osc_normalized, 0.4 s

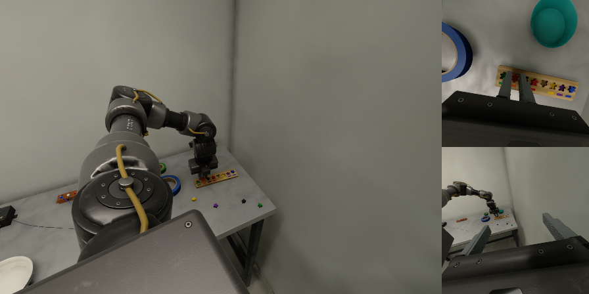R 421 -74 446, 28 94 -20, 96 -27 9, 110. L 350 664 34, 5 27 -96, 99 -16 0, 16. Camera 95 75 674, 41 69 -60, 86 -51 0

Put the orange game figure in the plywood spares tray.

[0.000, 0.000, 0.000, 0.000, 0.000, 0.000, -1.00, 0.000, -0.005, -0.022, 0.000, 0.000, 0.000, 0.75]
